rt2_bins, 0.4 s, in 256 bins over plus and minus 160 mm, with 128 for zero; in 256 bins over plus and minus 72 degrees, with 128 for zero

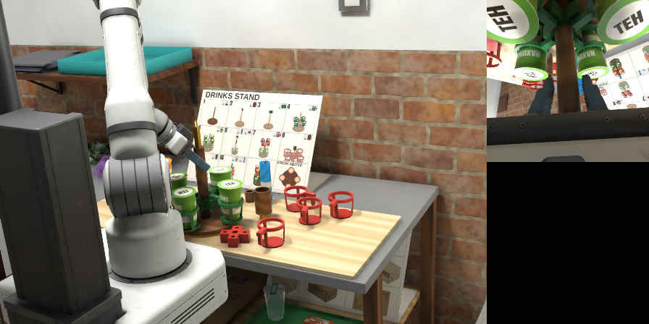R 497 196 177, 56 -36 -75, 55 84 1, 39. Camera -749 -794 714, 78 54 -32, 54 -84 -8

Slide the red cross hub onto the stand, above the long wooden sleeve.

0 117 135 143 128 128 128 165
